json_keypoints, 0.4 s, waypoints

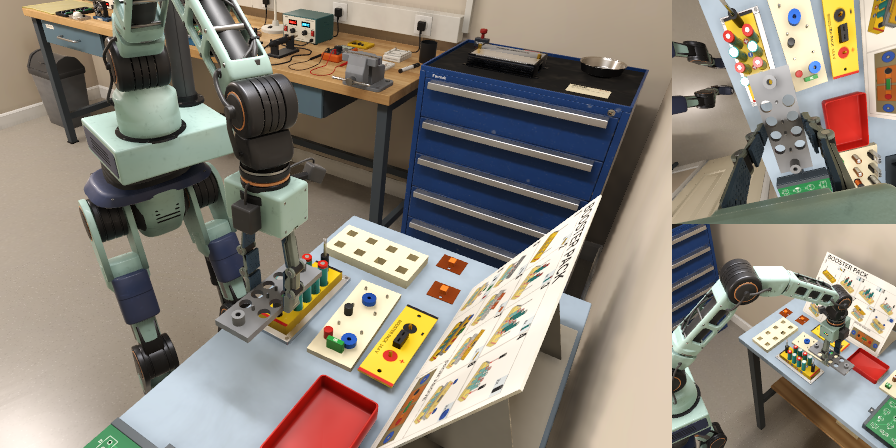R 592 -60 991, 1 -1 -100, 96 29 1, 59. Base. Camera 1076 -355 1488, -63 54 -56, 64 77 3
{"arm": {"points": [591.0, -58.7, 1110.8, 554.3, -71.2, 990.6, 629.8, -48.2, 991.0]}, "base": [0.0, 0.0, 0.000]}

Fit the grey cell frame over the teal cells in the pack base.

{"arm": {"points": [527.9, 36.3, 1110.7, 494.4, 25.3, 990.8, 561.5, 46.4, 990.7]}}
